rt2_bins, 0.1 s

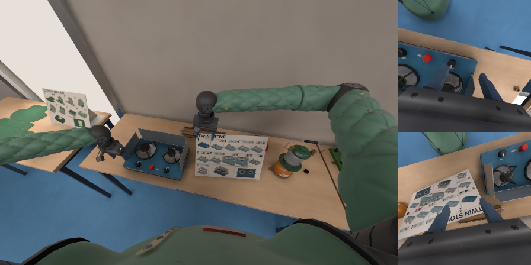R 565 -61 340, 0 0 -100, 29 96 0, 70. L 562 423 191, 1 0 -100, 28 96 0, 69. Base. Head -4 49. Camera 141 -2 861, 65 -5 -75, -7 -100 0

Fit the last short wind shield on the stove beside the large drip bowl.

1 128 128 128 128 128 128 94 128 128 128 128 128 128 94 128 128 128 128 128
